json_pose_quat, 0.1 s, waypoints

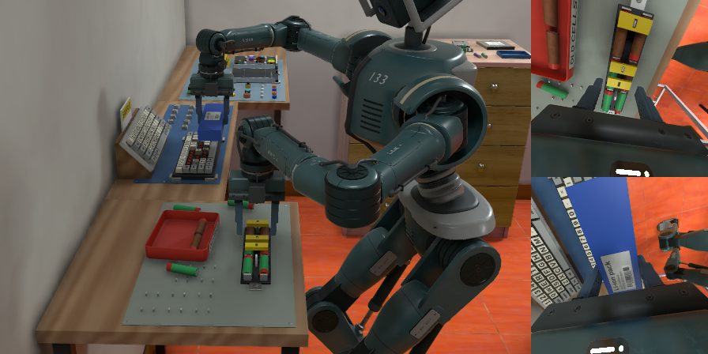R 427 -352 131, 0 0 -100, -98 18 1, 58. L 389 152 67, 1 1 -100, -98 18 0, 58. Base. Camera 581 1320 711, -16 -90 -41, -99 17 1
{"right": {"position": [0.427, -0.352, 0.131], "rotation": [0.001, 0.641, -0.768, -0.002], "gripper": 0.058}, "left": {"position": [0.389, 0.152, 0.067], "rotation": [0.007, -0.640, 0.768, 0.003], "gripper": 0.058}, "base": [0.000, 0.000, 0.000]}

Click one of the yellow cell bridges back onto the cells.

{"right": {"position": [0.428, -0.352, 0.132], "rotation": [0.004, 0.641, -0.768, -0.002], "gripper": 0.049}, "left": {"position": [0.389, 0.151, 0.066], "rotation": [0.004, -0.640, 0.768, 0.002]}, "base": [-0.001, 0.000, 0.000]}
